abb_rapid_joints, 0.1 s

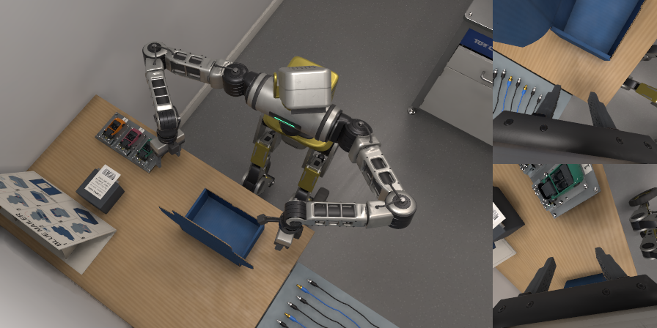R joints 92 83 -81 130 -94 89 -25, 368 -324 132, 26 -2 -97, -91 32 -25, 72. L joints 115 47 -103 112 -81 81 -16, 437 166 167, 19 -7 -98, -97 -19 -18, 50. Torso joints 389. Base. Camera 763 269 1615, -32 -21 -92, -50 87 -3
T_ROB_R: MoveAbsJ [92.2,83.0,-80.8,129.5,-94.2,88.8,-24.9], vmax, fine, tool0;
T_ROB_R: g_MoveTo 71.8;
T_ROB_L: MoveAbsJ [114.8,47.3,-102.7,111.9,-80.5,80.6,-16.0], vmax, fine, tool0;
T_ROB_L: g_MoveTo 49.8;
Set_torso [388.7];
Set_base [0.0,0.0,0.0];

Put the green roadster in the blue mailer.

T_ROB_R: MoveAbsJ [90.1,89.5,-80.6,127.9,-94.3,86.3,-12.0], vmax, fine, tool0;
T_ROB_L: MoveAbsJ [113.7,50.7,-101.5,108.3,-74.9,80.3,-1.4], vmax, fine, tool0;
Set_base [0.0,0.1,0.0];
